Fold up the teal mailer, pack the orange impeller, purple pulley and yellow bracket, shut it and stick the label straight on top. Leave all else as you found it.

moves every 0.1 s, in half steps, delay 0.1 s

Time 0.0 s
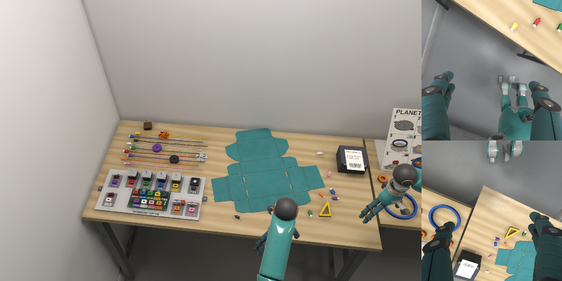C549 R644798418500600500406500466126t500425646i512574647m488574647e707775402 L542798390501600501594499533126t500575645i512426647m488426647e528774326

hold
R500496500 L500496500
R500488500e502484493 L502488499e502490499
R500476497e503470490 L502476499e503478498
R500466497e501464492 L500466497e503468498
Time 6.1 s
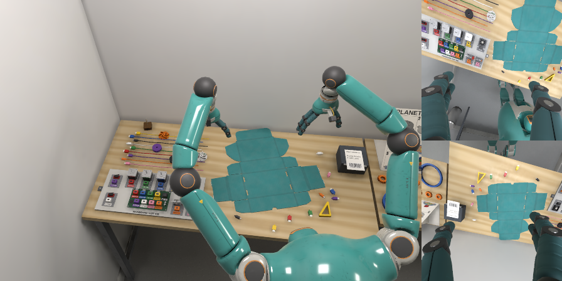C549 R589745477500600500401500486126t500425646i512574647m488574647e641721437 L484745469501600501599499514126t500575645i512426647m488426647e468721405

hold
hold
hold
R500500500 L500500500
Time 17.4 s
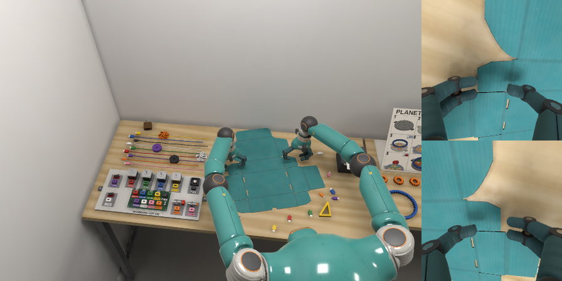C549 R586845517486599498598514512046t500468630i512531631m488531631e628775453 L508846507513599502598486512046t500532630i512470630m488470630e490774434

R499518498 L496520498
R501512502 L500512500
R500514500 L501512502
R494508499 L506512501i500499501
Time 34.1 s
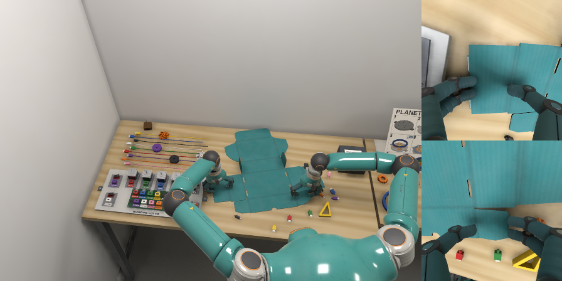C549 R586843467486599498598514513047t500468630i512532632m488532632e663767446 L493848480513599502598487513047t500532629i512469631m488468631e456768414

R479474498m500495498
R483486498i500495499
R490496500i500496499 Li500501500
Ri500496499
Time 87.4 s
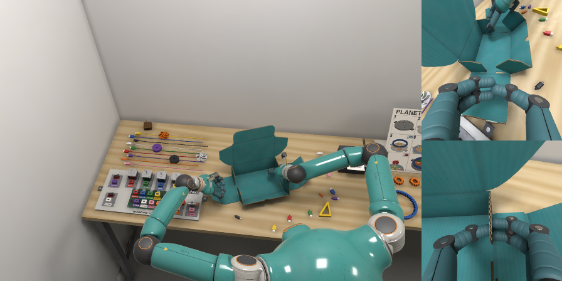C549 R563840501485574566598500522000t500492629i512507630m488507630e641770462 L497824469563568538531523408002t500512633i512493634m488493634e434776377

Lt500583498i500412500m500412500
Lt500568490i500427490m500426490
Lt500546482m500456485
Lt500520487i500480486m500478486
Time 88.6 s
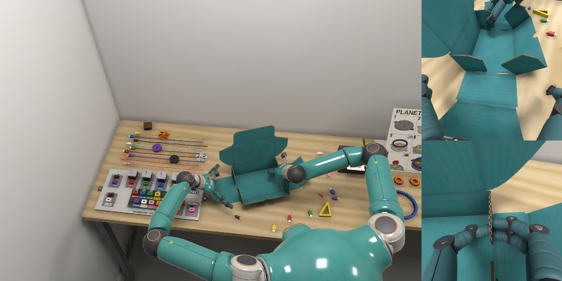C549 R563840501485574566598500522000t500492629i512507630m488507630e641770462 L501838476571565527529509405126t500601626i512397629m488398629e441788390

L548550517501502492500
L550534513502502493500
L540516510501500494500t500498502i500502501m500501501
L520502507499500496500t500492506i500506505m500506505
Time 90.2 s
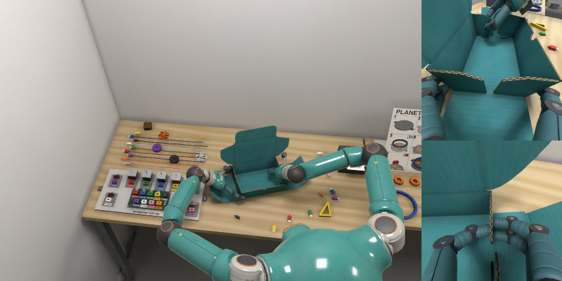C549 R563840501485574566598500521000t500492629i512507631m488507630e641771462 L513840482577560519525498403126t500580640i512414639m488419642e449794399

Li500520507m500515505
Lt500478507i500520507m500518506
Lt500473508i500523509m500523508
Lt500477508i500518508m500520508
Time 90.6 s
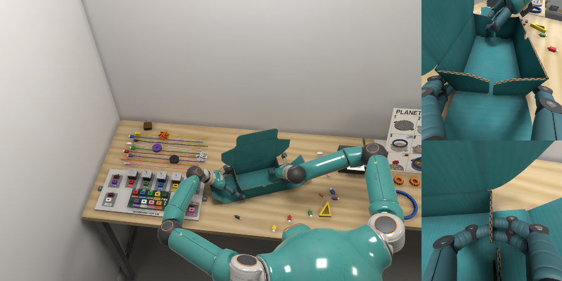C549 R563841501486574566598500521000t500492628i512508631m488507630e641771462 L513840482578560519526497403126t500575644i512424644m488425644e449794400

L504504499t500484506i500512506m500515506
Rt500513490i500488494m500487491 L504506499t500490504i500510504m500511504
L506506501t500488504i500511504m500511504
Lt500491504i500509504m500510504
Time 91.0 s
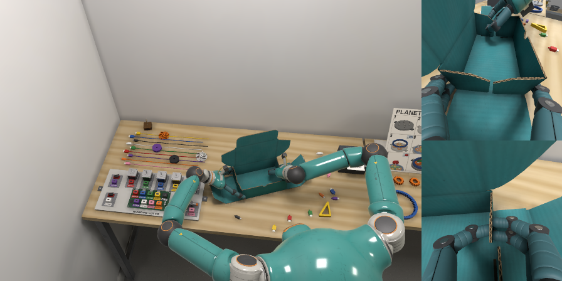C549 R563841501486574566598500521000t500492629i512508631m488507630e641771462 L513841482578560519526497404126t500576645i512423645m488426646e449794400

Lt500492503i500507503m500508503
Lt500494502i500505502m500506502
Lt500494502i500504502m500504501
Rt500509495i500493498m500492496 Lt500495502m500503501
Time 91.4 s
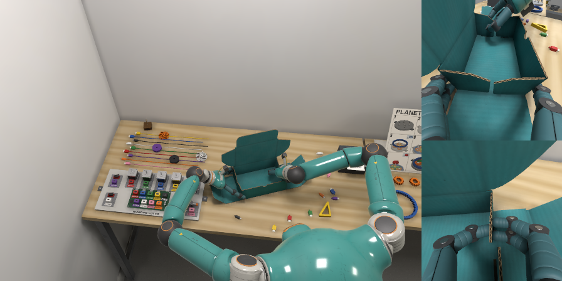C549 R563841501486574566598500521000t500492629i512508631m488507630e641771462 L513841482577560519526498403126t500578644i512423645m488426646e449794400

Rt500487510i500514512m500513511
Rt500449516i500548517m500547518
Rt500420504i500579505m500580507 L504504499
Rt500423491i500580487m500582489
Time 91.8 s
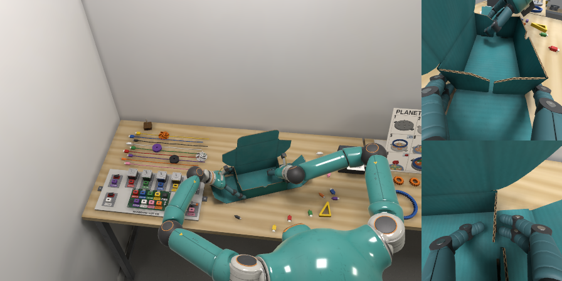C549 R563841500485574566598500522079t500451645i512547649m488545649e641771462 L514841482578560519526498403126t500578644i512421644m488425646e449794400

Rt500454486
Rt500478487i500524486m500525486
Ri500510492m500510492
Rt500493494
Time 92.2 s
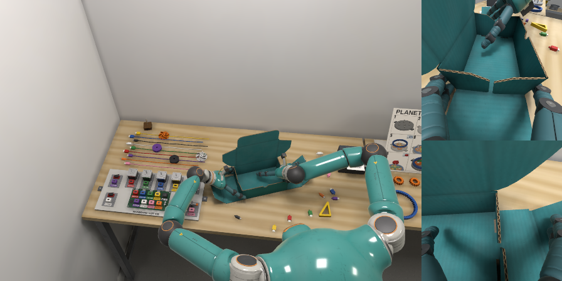C549 R563841500485574565598500522126t500403629i512600631m488599631e641771462 L514841482578560519525498403126t500578644i512421644m488425646e449794400

R500500500t500499500i500498501m500499500 Li500505502
R502490496497498500500t500509509i500488508m500489507 Li500504502m500503501
R506478491493498500500t500511510i500487508m500487508 Li500505502
R508466487491498502500t500512510i500488508m500487508 Lt500492503i500507503m500507502
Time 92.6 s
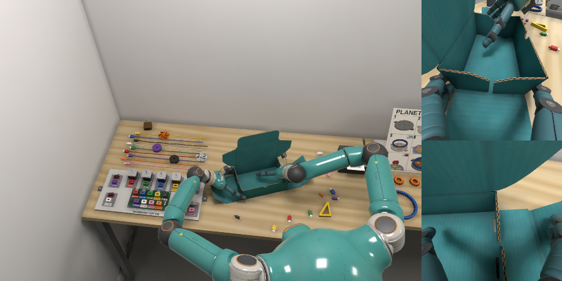C549 R563839499485576564597501523126t500407634i512592635m488592635e642769462 L514841482578560519525498403126t500578644i512421644m488425646e449794400

R509460486488496501500t500514510i500491506m500490507e521460494 Lt500489504i500511504m500510504
R511454484487494502500t500514509i500487508m500488508 Lt500490504i500510504
R512452483485496504500t500514507i500487508m500489507 Lt500493503i500507503m500507503
R519454488484496505500t500513504i500487506m500487506 Lt500494502i500505502m500506502
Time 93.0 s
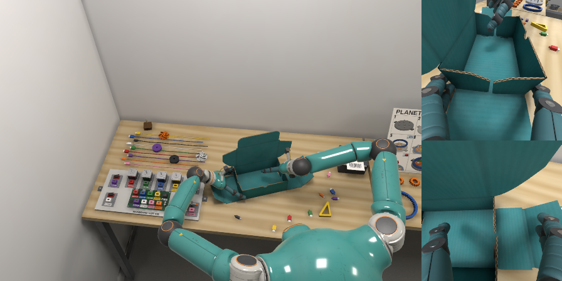C549 R565829496481581556596505526126t500422644i512579644m488580644e648761460 L514841482578560519525498403126t500576645i512423645m488426646e449794400

R525458493484494505500t500509501i500488503m500487503 Lt500495502m500505502
R528466497483492508500t500504500i500488501m500489501 Li500504502m500503501
R528474501483492508500i500488500m500488500 Lt500496502i500503502m500502501
R532480506484494509500t500501500i500489500m500489500 Lt500497502m500501501
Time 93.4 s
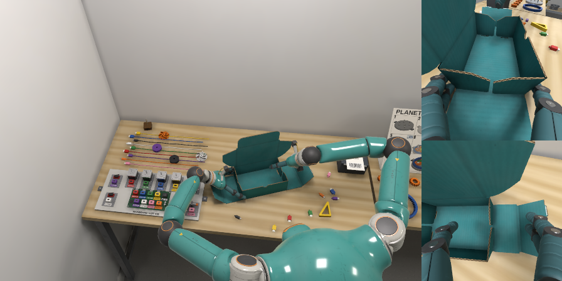C549 R571822494474586544595513530117t500431646i512564647m488565647e658755456 L514841482578560519525498403126t500577644i512421644m488425646e449794400

R534484509484494512500t500506500i500489500m500488500 Li500503501m500501500
R536488511484494512500t500510500i500489500m500488500
R536492511486492511500t500511500i500489500m500488500 Lm500501500
R536492511486492511500t500510500i500489500m500488500 Li500505503m500502501
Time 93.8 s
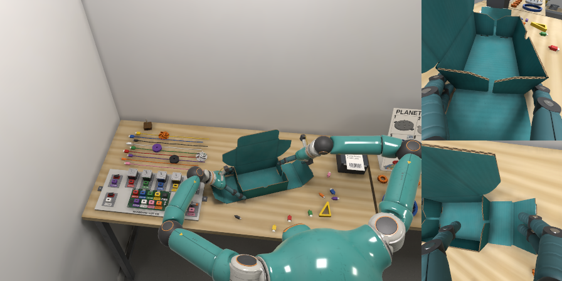C549 R579818496464587533591525532094t500440646i512551647m488550647e668755451 L514841482578560519525498403126t500578644i512420644m488424645e449794400

R536494511486494511500t500508500i500489500m500488500 Lt500493502i500508503m500505502
R537498512486494511500t500508500i500489500m500488500 Lt500490503i500511504m500509503
R537500512487492512500t500509500i500488500m500488500e527502479 Lt500489504i500513505m500510504
R537506509488492514500t500510500i500489500m500495500 Lt500488505m500511504
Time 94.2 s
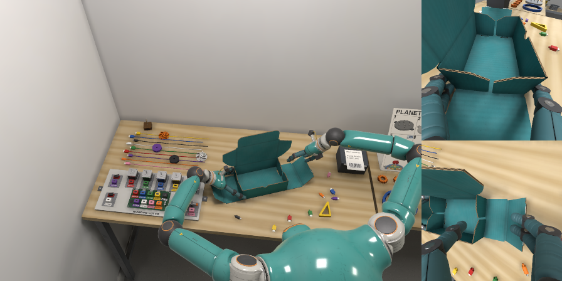C549 R586818499455587522587536534071t500449646i512538647m488537647e674755446 L514841482578560519525498403126t500576645i512423645m488426646e450794400

R537510509488494514500t500510500i500495500m500495500 Lt500489504i500510504
R537520509486494515500t500510500i500496500m500496500 Lt500490504i500508504m500508503
R537524512489494516500t500511500 Lt500493503i500507503m500507503
R537528509491494514500t500501499i500497499 Lt500495502i500505502m500505502
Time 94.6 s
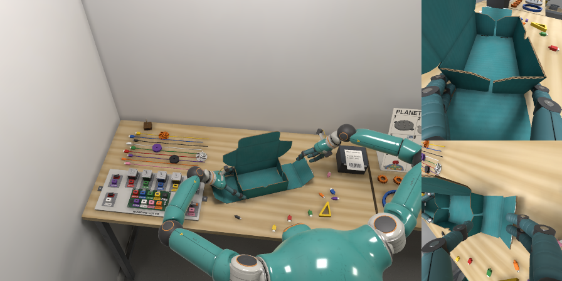C549 R594820500446583513581547534055t500460646i512532647m488532647e678758443 L514841482578560519525498403126t500576645i512422645m488426647e450794400

R533528507492496513500t500509498i500491498m500492498 Lt500495502i500504502m500503501
R528526507494496512500t500505500i500499500m500499500 Lt500496501i500503501m500501500
R522522506496496511500t500511499i500494499m500493499 Lm500501500
R512514503498498507500t500501501i500504501m500503501 Lt500497501i500503501m500501500
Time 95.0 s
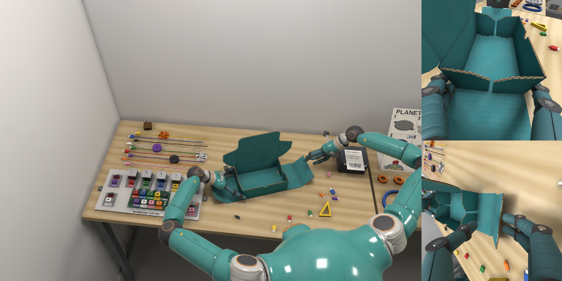C549 R601826502437577507575557534041t500469645i512527646m488528646e682765441 L514841482578560519525498403126t500577644i512421644m488425646e450794400

Lm500501500
Lm500501500
Rt500499500
R500500500 Lm500500501
